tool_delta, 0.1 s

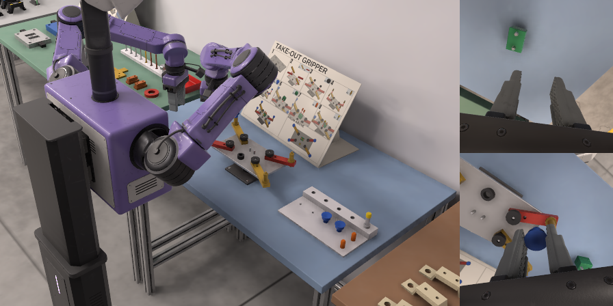R -30 915 1541, 1 100 -1, -100 1 8, 28. L -169 967 1727, 0 100 0, -41 1 -91, 40. Base. Camera 1938, 1 56 83, 100 -1 0

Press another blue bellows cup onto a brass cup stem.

R483524519499499500473 L500500500 B500500500
